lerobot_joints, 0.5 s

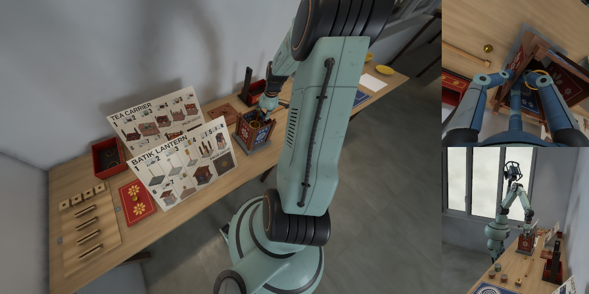R joints 38 28 106 0 39 -125, 382 -316 974, 1 -7 -100, 5 100 -7, 1, tips 0 -12 146, 5 4 145, -6 4 145. Torso joints 311. Base. Head -32 57. Camera 28 173 1550, 46 -29 -84, -53 -85 0
{"j1.pos": 37.8, "j2.pos": 28.3, "j3.pos": 105.7, "j4.pos": 0.4, "j5.pos": 39.1, "j6.pos": -125.1, "grip.pos": 1, "thumb_x.pos": 0.0, "thumb_y.pos": -11.8, "thumb_z.pos": 146.2, "index_x.pos": 5.4, "index_y.pos": 4.1, "index_z.pos": 145.4, "middle_x.pos": -6.2, "middle_y.pos": 4.3, "middle_z.pos": 145.4, "t1.pos": 311.3, "forward.pos": 0.0, "left.pos": 0.0, "turn_left.pos": 0.0, "pan.pos": -32.0, "tilt.pos": 57.3}

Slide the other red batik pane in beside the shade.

{"j1.pos": 37.8, "j2.pos": 28.3, "j3.pos": 105.7, "j4.pos": 0.4, "j5.pos": 39.0, "j6.pos": -125.1, "grip.pos": 7, "thumb_x.pos": 0.0, "thumb_y.pos": -16.9, "thumb_z.pos": 146.7, "index_x.pos": 10.2, "index_y.pos": 6.6, "index_z.pos": 145.8, "middle_x.pos": -10.8, "middle_y.pos": 6.9, "middle_z.pos": 145.8, "t1.pos": 311.3, "forward.pos": 0.1, "left.pos": -0.1, "turn_left.pos": 0.0, "pan.pos": -31.9, "tilt.pos": 57.2}
